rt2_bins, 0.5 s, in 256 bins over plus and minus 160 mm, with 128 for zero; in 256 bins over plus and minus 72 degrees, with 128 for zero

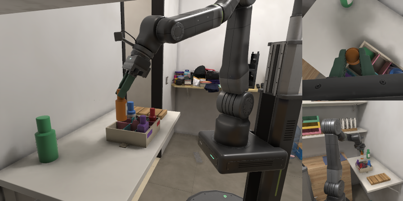R 549 165 173, 50 14 -86, 26 -96 0, 22. Camera 518 708 284, -11 -96 -25, -99 11 0

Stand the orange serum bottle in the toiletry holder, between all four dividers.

0 88 84 120 128 128 126 255
